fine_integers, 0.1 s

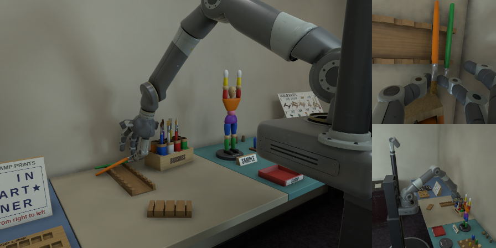R 702 299 64, 28 19 -94, 94 14 31, 4, tips 0 -13 176, 30 62 178, 0 14 177, -30 62 178. Base. Camera -312 593 403, 87 -45 -20, -46 -89 0
70227,29949,6446,19376,22951,5116,391,0,-1272,17562,3034,6238,17812,0,1449,17703,-3034,6235,17800,0,0,0

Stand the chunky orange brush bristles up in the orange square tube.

70661,30027,4956,19202,22656,5185,357,0,-1196,17590,3034,6261,17796,0,1411,17688,-3034,6226,17796,-3,1,3
